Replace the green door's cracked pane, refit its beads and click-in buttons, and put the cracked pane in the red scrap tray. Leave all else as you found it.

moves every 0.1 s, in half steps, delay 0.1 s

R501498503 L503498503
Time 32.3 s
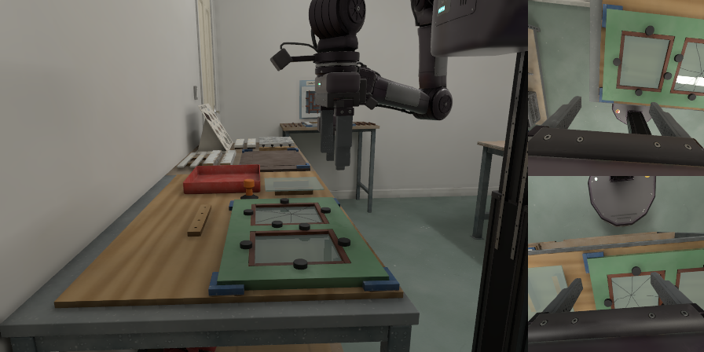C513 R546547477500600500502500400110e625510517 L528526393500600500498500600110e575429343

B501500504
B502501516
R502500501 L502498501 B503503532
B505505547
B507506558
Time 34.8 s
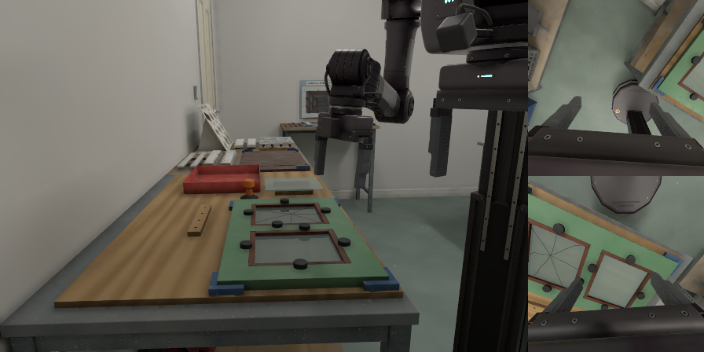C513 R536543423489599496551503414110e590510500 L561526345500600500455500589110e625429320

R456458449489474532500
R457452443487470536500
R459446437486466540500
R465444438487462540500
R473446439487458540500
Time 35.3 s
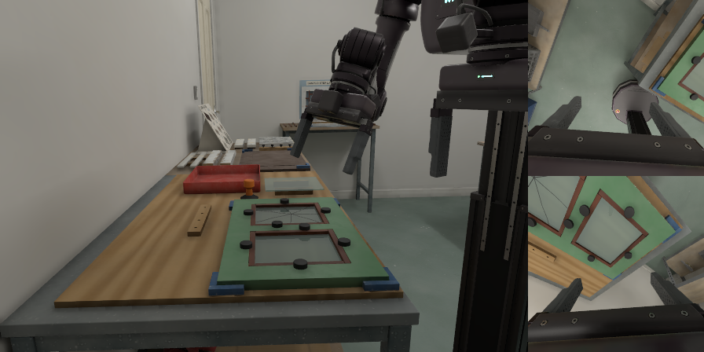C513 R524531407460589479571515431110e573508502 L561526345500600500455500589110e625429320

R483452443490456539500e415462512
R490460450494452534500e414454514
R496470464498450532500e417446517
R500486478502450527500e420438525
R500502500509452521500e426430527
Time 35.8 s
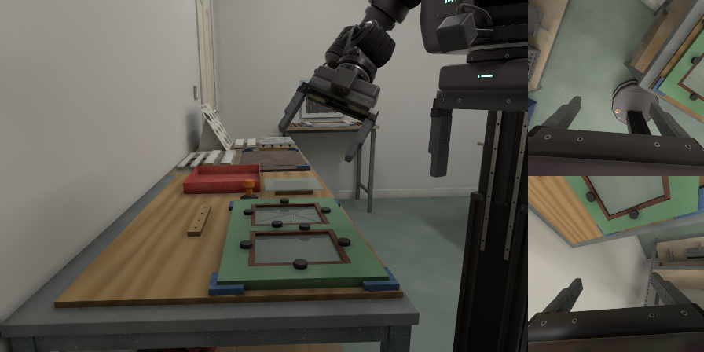C513 R520520393448572453585539465110e548496507 L561526345500600500455500589110e625429320

R497514523515456517500e432422532
R490526544520460510500e441418536
R481534566524466504500e451414538
R474536589529474499500e461412540
R470536607532480496500e471414544
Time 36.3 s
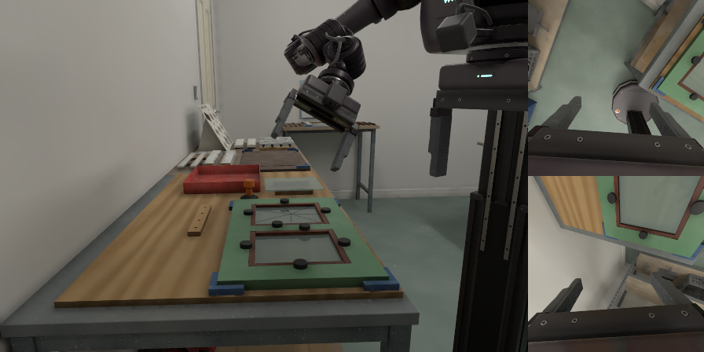C513 R518525401458574447586551503110e531474516 L561526345500600500455500589110e625429320

R467532621532488492500e481416544
R467526631531496487500e491422546
R473518638531502483500e501430544
R479510639530508480500e507438540
R485502635527512481500e513446536
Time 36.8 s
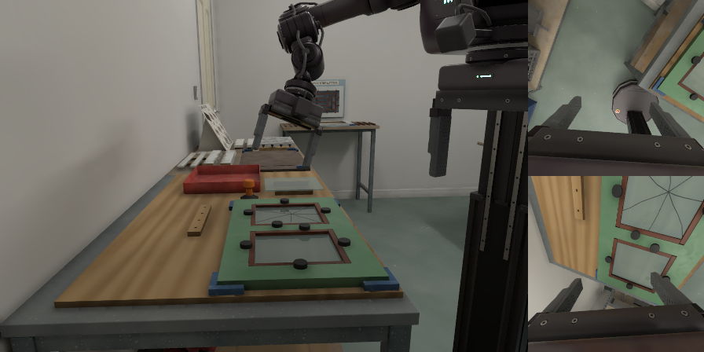C513 R508534438472591471590535524110e528452530 L561526346500600500455500589110e625429320

R495498626524516480500e516450539
R506494615521518481500e518460534
R511490602517518481500e522472531
R516490587514518482500e519478527
R519490573511518483500e515478521
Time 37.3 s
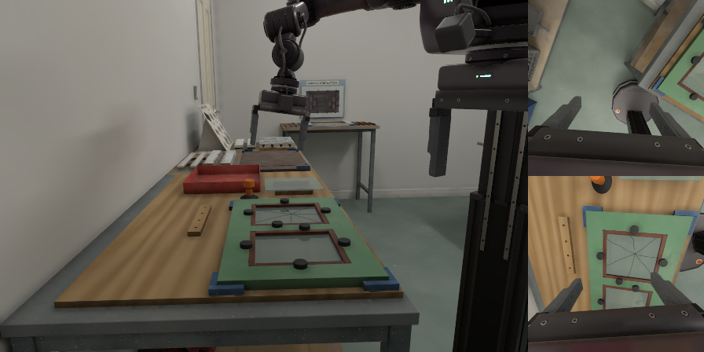C513 R508533468486599491597516516110e534439542 L561526346500600500455500589110e625429320

R520490560509514484500e514484514
R517492546507512488500e510492513
R517494533506510492500e506496507
R512496522503506493500e503498503
R508496512502504496500e500498500
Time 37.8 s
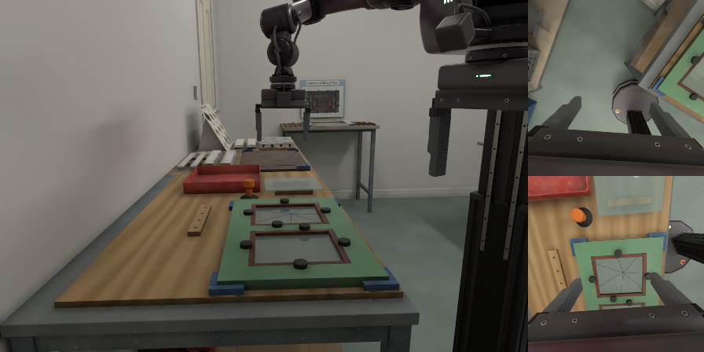C513 R512531483498600499600502503110e539436548 L561526346500600500455500589110e625429320

hold
R503498499500500500500
R503500499
hold
hold
hold
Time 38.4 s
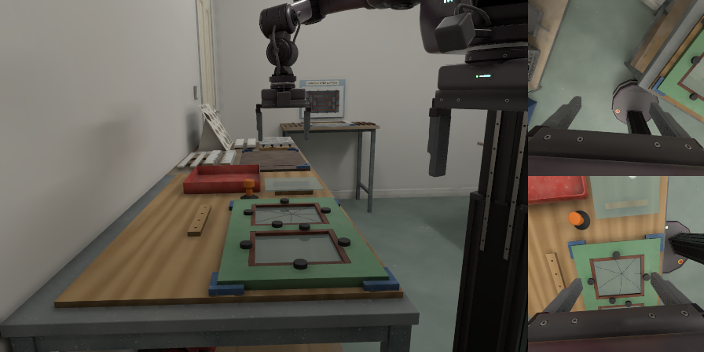C513 R513531484500600500600500502110e539436548 L561526346500600500455500589110e625429320

R504498502
R506496502
hold
R503498499
hold
hold
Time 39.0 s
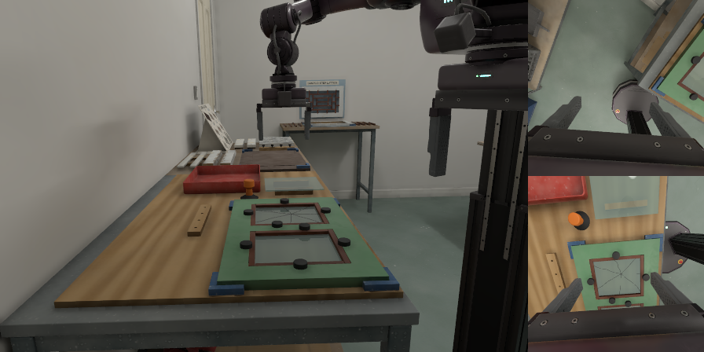C513 R513531485500600500600500502110e540436549 L561526346500600500455500589110e625429320

R502504501e495504496 L502504501e496506500
R504516502e495516496 L502516501e496518500
R504530502e495528496 L504530502e495530502
R502542501e493540495 L504542500e495542502
R501550498e494546493 L503552499e495550502
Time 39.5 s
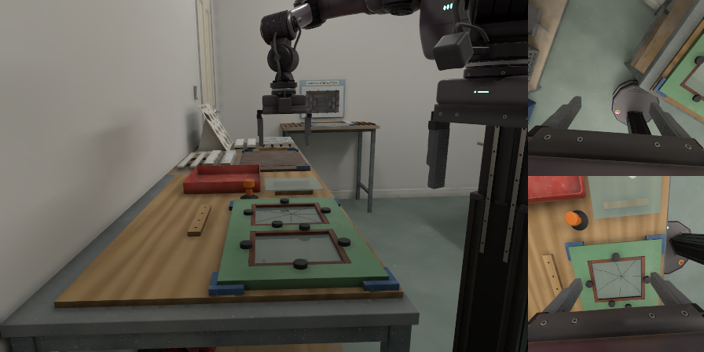C513 R513536485500600500600500502110e539439548 L561531346500600500455500589110e625433320

R503550499e493546495 L500550500e495548502
R502544501e497546497 L502544501e496546500
R502538501e497542497 L502538501e496542500
R504532502e495534496 L504534500e495536502
R502534501e495536496 L503534499e495536502
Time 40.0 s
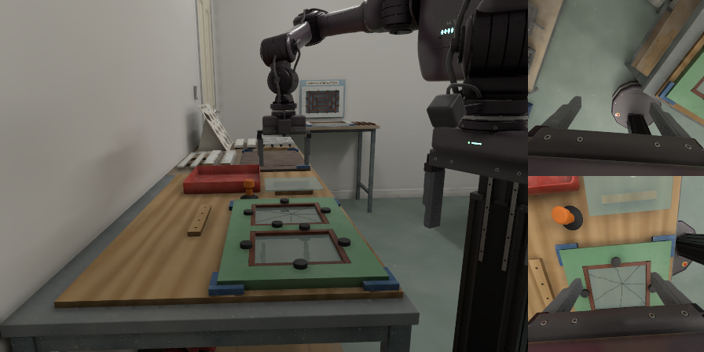C513 R513549485500600500600500502110e539451548 L561544346500600500455500589110e624445320

R503540499e495544496 L502540501e496542500
R503536499e495540496 L502538501e496540500
R502532501e495532496 L502532501e495532502
R502524501e498534499 L503524499e499532502
R502510501e498524499 Le500522500
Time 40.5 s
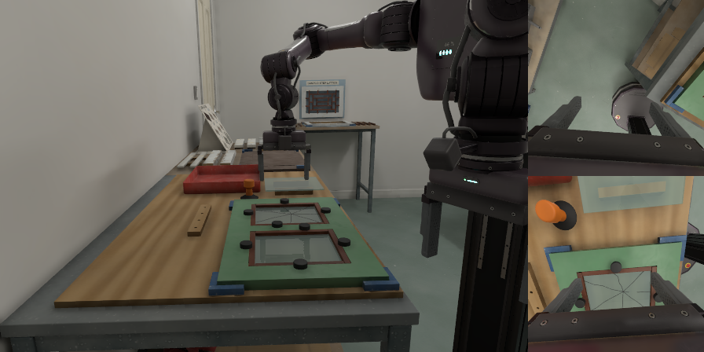C513 R513559485500600500600500502110e539461548 L561554346500600500455500589110e624455321

hold
hold
L504502502
hold
R502500501500500500460 L501500503500500500460
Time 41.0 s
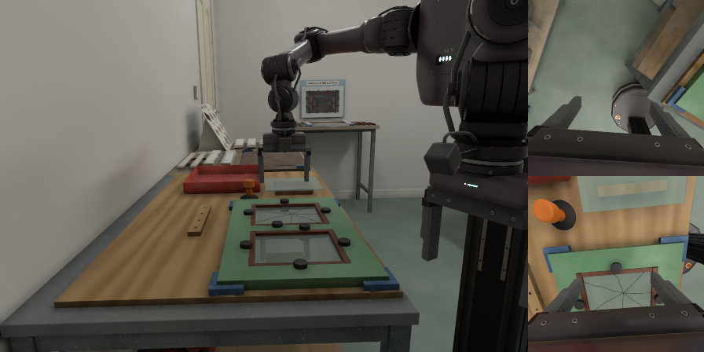C513 R513559485500600500600500502110e540464549 L561555346500600500455500589110e625458320

R504504502500500500460 L498500510499506502460
R504510502500500500460 L495502522498514504460
R502514501 L487502542496528509460
R502516501500500500460 L476502562496540514460
R502516501500500500460 L471504575496548516460
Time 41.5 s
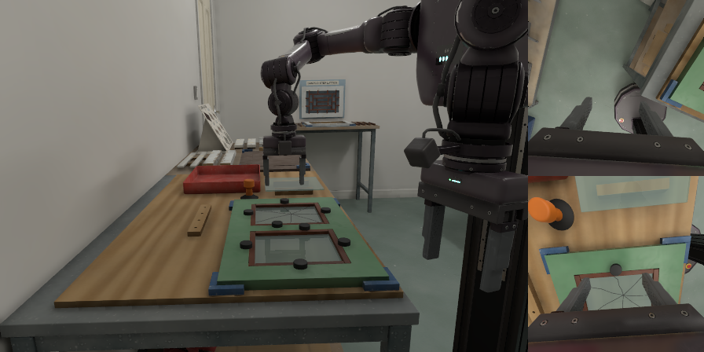C513 R513561485500600500600500502083e539465548 L559555351497600499466500594076e623458321

R502516501500500500464 L469504580498550516460e457498515
R503516499 L467502584499552517460e456498516
R503514499 L469502585501554518468e461502516
R504514502 L470504587504554517500
R504512502 L471502585506552518500
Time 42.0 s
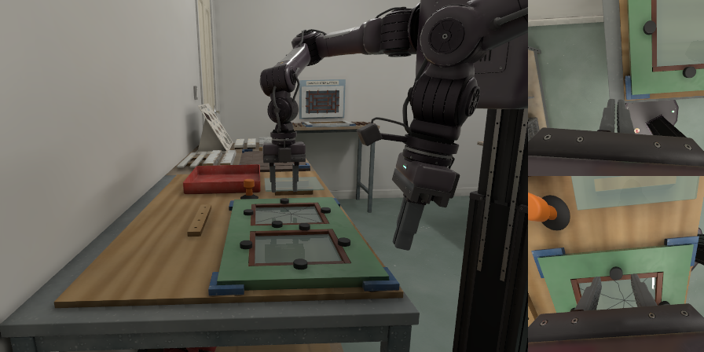C513 R513566485501600500600499502040e538466547 L549557375480598504519500598000e613458324

R503506499 L470502587506552518500
L472504588508552516500e464512518
L472502588511552515500e466508518
L473502586512552514500e466510520
L475502587512552514500e459516526
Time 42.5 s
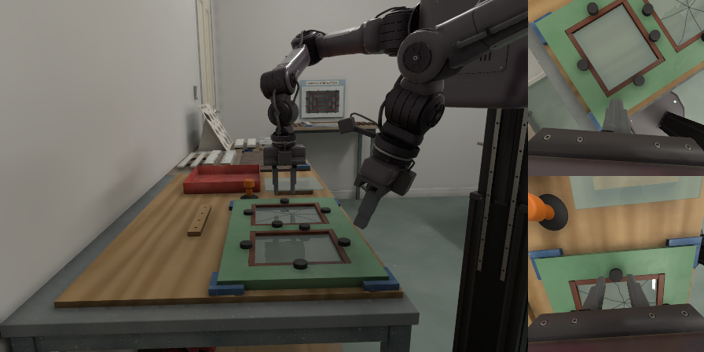C513 R513568485500600500600500502034e538466547 L541558399472593523564500577000e603461329

L476502588512552512500e457514530
L476502588515554511500e456516533
Re497500497 L476500588516554509500e453516539
L479500587517552507500e450516546
L480502585517550507500e450516553
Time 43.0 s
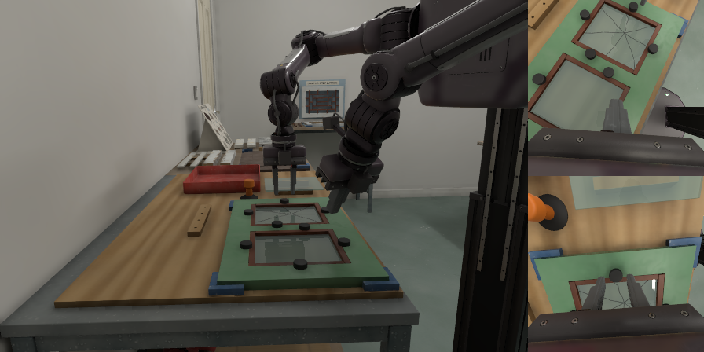C513 R513568485500600500600500502034e538466547 L533558424482586547593500536000e591465338

L484508574516544504500
L488512560512536503500
L493520538508524501500
L498530521506514500500
L501536507502506501500
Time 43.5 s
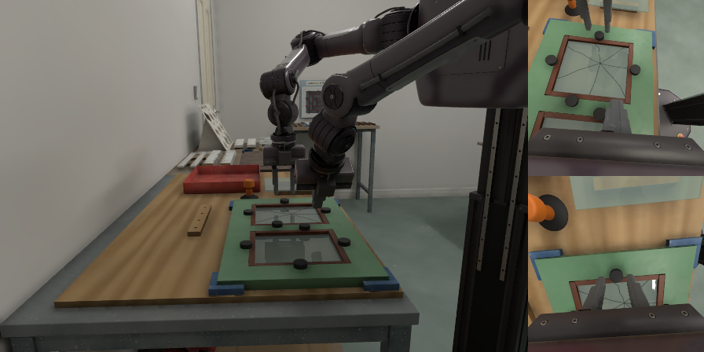C513 R513568485501600500600499502034e538466547 L529563440498580560600500503000e580470351

L504538502
L503532499
L503528499
L501524498
L503522499
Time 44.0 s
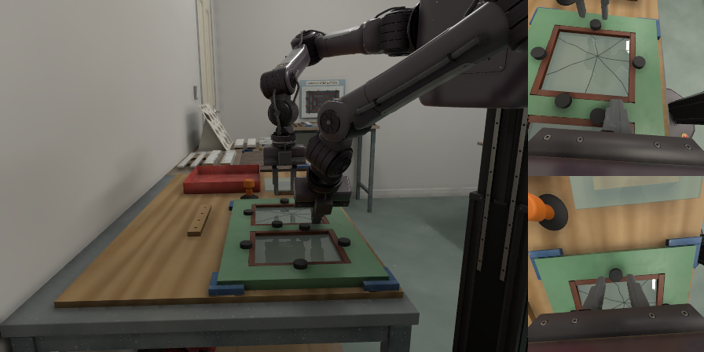C513 R513568485500600500600500502034e538466547 L529572441499580560600500502000e578476355

L503518499
L503526497
L503528497498500499500
hold
hold
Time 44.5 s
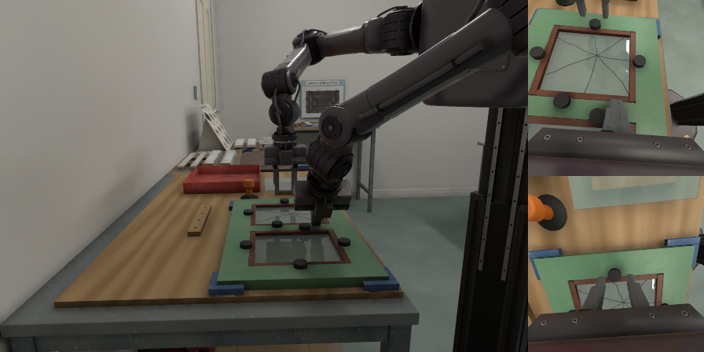C513 R514568485500600500600500502034e538466547 L529573441499579562600501501000e578477355

hold
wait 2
R498500499
R496500498
hold
hold
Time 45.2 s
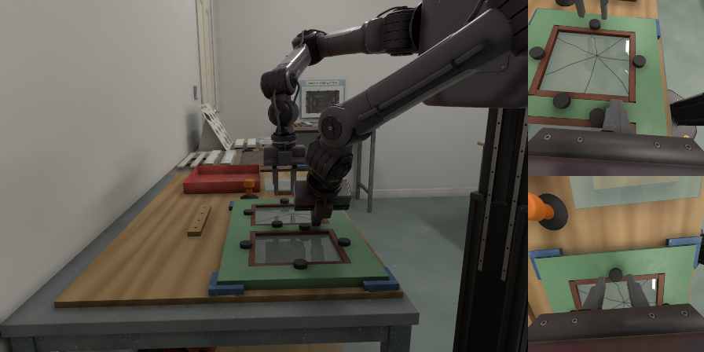C513 R513568485500600500600500502034e537467546 L529573441499578562600501501000e578478355

hold
R499508502
R499516502
R500520500
R500520500
R500518500
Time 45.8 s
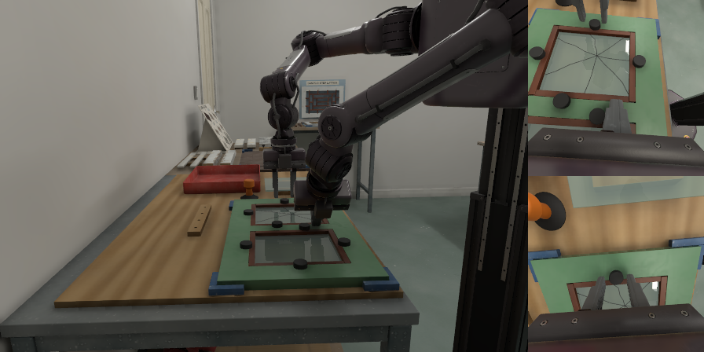C513 R513571485500600500600500502034e537467546 L529573441499578562600501501000e578478355

R500512500
R500506500
hold
hold
R500500500500500500466
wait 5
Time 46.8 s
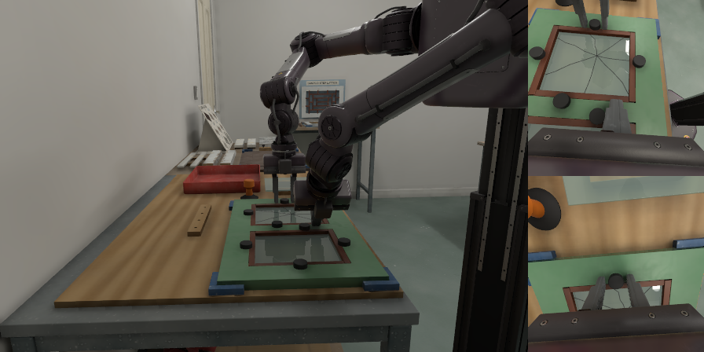C513 R513574485500600500600500502034e536468545 L529573441499578562600501501000e578478355

hold
hold
R500498500
R500492500
R500484500
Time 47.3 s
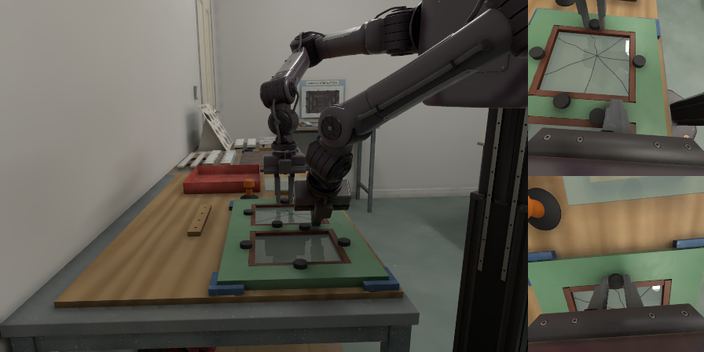C513 R513574485500600500600500502023e536468545 L529573441499578562600501501000e578478355

R500474500
R497470501
R487474499
R473476497e490488492
R454484496
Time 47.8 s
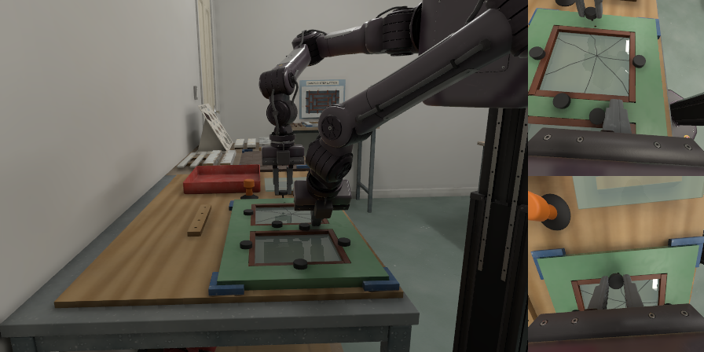C513 R512568485500600500600500502023e537467546 L529573441499578562600501501000e578478355

R433490494
R418498494
R405504493
R401508493
R401506493501500503500e464496441
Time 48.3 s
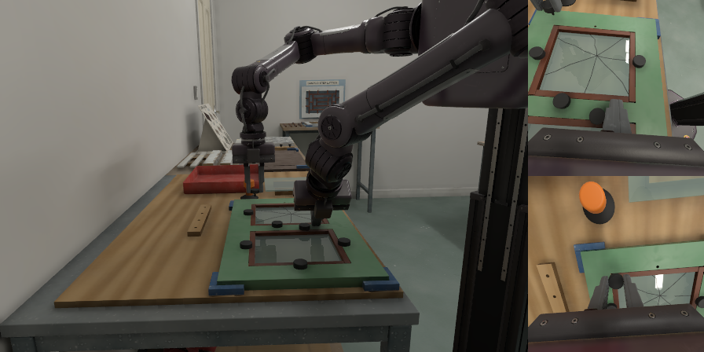C513 R493566483501600500600499502023e530465538 L529573441499578562600501501000e578478355

R402504491
R404504492
R412506493
R422504495
R445504497
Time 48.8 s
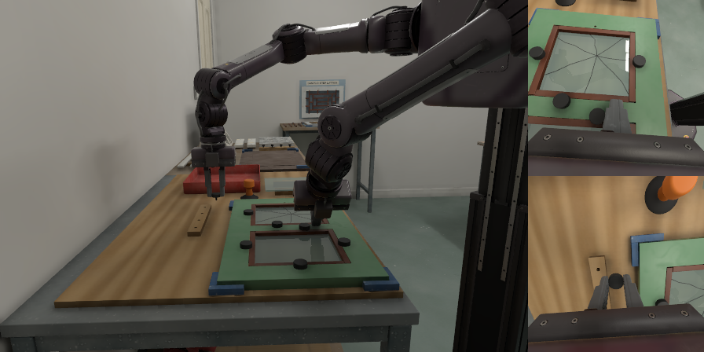C513 R465567481500600500600500502023e521466520 L529573441499578562600501501000e578478355

R466502499
hold
R497500501
hold
hold
hold
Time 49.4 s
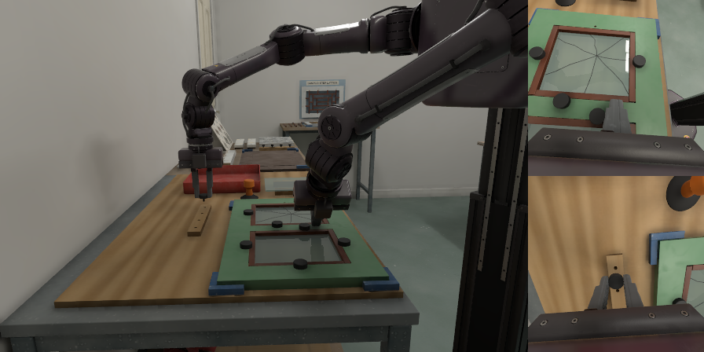C513 R458568481500600500600500502023e519468513 L529573441499578562600501501000e578478355

hold
R500502500
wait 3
R502508505
R500514511
R499516513
